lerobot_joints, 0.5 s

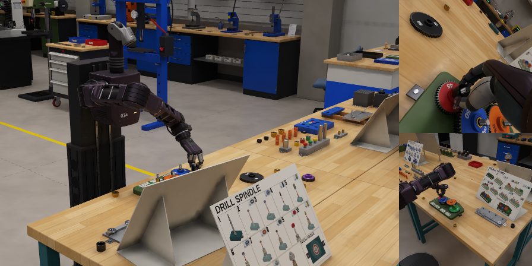R joints 102 9 -122 113 -129 71 -62, 461 46 929, 0 0 -100, 100 0 0, 22, tips 13 22 105, 20 56 106, 6 56 105, -8 36 47, -18 35 43. Torso joints 687. Base. Camera 1754 -1464 1671, -62 73 -29, 76 65 2
{"j1.pos": 101.9, "j2.pos": 9.2, "j3.pos": -122.2, "j4.pos": 113.1, "j5.pos": -129.2, "j6.pos": 70.9, "j7.pos": -61.8, "grip.pos": 27, "thumb_x.pos": 13.4, "thumb_y.pos": 22.0, "thumb_z.pos": 104.7, "index_x.pos": 20.0, "index_y.pos": 56.0, "index_z.pos": 105.8, "middle_x.pos": 5.7, "middle_y.pos": 56.3, "middle_z.pos": 105.2, "ring_x.pos": -8.2, "ring_y.pos": 35.5, "ring_z.pos": 46.7, "little_x.pos": -18.4, "little_y.pos": 35.0, "little_z.pos": 43.1, "t1.pos": 687.1, "forward.pos": 0.0, "left.pos": 0.0, "turn_left.pos": 0.0}

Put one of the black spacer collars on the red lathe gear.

{"j1.pos": 100.5, "j2.pos": 8.8, "j3.pos": -123.0, "j4.pos": 112.4, "j5.pos": -130.8, "j6.pos": 70.7, "j7.pos": -61.1, "grip.pos": 8, "thumb_x.pos": 14.5, "thumb_y.pos": 35.9, "thumb_z.pos": 100.8, "index_x.pos": 18.8, "index_y.pos": 47.9, "index_z.pos": 103.7, "middle_x.pos": 5.5, "middle_y.pos": 50.3, "middle_z.pos": 103.1, "ring_x.pos": -8.3, "ring_y.pos": 35.7, "ring_z.pos": 46.4, "little_x.pos": -17.9, "little_y.pos": 34.3, "little_z.pos": 43.8, "t1.pos": 687.1, "forward.pos": 0.2, "left.pos": 0.1, "turn_left.pos": 0.0}
